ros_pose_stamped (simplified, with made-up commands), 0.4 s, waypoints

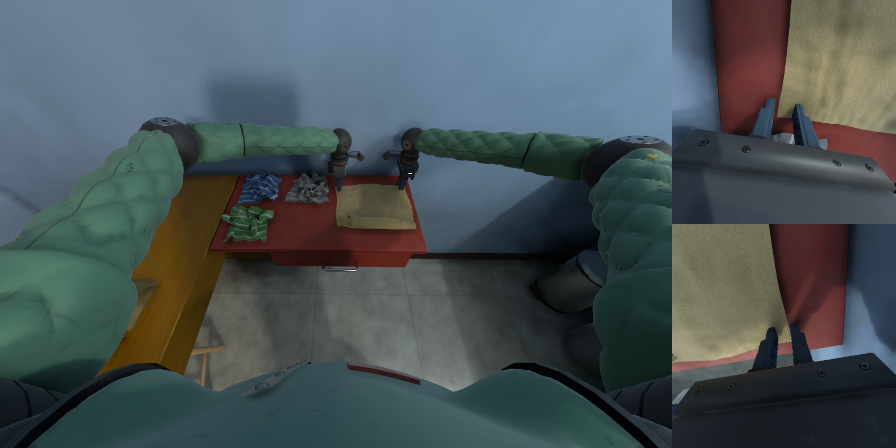R 864 -282 773, -3 0 -100, 100 -1 -3, 19. L 861 -15 773, -2 0 -100, -100 1 2, 26. Base. Head 0 52. Camera 140 -2 1433, 61 0 -79, 0 -100 0
right_pose: {position: {x: 0.8644, y: -0.2821, z: 0.7729}, orientation: {x: -0.712, y: -0.702, z: 0.011, w: 0.008}}
right_gripper: {position: 0.0191}
left_pose: {position: {x: 0.8614, y: -0.0154, z: 0.7729}, orientation: {x: 0.703, y: -0.711, z: -0.008, w: 0.008}}
left_gripper: {position: 0.0257}
base: {forward: 0.0000, left: 0.0000, turn_left: 0.000}
head: {pan: -0.001, tilt: 0.900}

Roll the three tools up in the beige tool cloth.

right_pose: {position: {x: 0.8601, y: -0.2821, z: 0.7703}, orientation: {x: -0.712, y: -0.702, z: 0.000, w: -0.002}}
right_gripper: {position: 0.0076}
left_pose: {position: {x: 0.8570, y: -0.0153, z: 0.7702}, orientation: {x: 0.703, y: -0.711, z: 0.001, w: -0.001}}
left_gripper: {position: 0.0167}
head: {pan: 0.001, tilt: 0.899}
